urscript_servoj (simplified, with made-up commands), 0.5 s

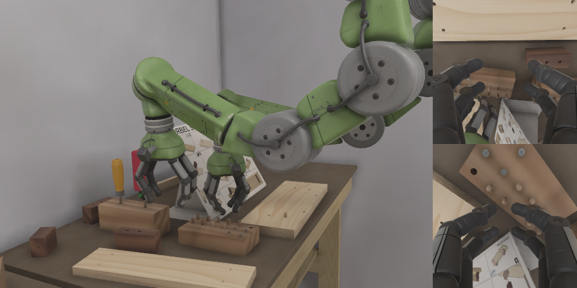R joints -33 9 29 67 128 129 106, 489 42 84, 8 -6 -99, 50 86 -1, 17, tips 18 -17 147, 18 16 146, -18 16 146, -18 -16 146. L joints 9 -11 55 72 126 151 -46, 491 228 158, 5 -13 -99, 93 37 0, 58, tips 18 37 146, 18 -37 147, -18 -36 147, -18 36 147. Torso joints 783. Base. Camera -170 782 420, 67 -72 -17, -74 -68 -4
right: servoj([-0.5828, 0.1567, 0.5008, 1.1714, 2.2337, 2.2463, 1.8500])
right: rq_move(220)
right: set_thumb([0.018, -0.017, 0.147])
right: set_index([0.018, 0.016, 0.146])
right: set_middle([-0.018, 0.016, 0.146])
right: set_ring([-0.018, -0.016, 0.146])
left: servoj([0.1539, -0.1927, 0.9573, 1.2596, 2.1999, 2.6340, -0.8044])
left: rq_move(138)
left: set_thumb([0.018, 0.037, 0.146])
left: set_index([0.018, -0.037, 0.147])
left: set_middle([-0.018, -0.036, 0.147])
left: set_ring([-0.018, 0.036, 0.147])
set_torso([0.783])
set_base([0.000, 0.000, 0.0000])

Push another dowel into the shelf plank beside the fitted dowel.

right: servoj([-0.5800, 0.1606, 0.4750, 1.1765, 2.2675, 2.2015, 1.8779])
right: set_index([0.018, 0.017, 0.147])
left: servoj([0.1772, -0.1798, 0.9583, 1.2489, 2.1949, 2.6346, -0.8054])
left: set_thumb([0.018, 0.036, 0.146])
set_base([0.000, 0.000, 0.0001])
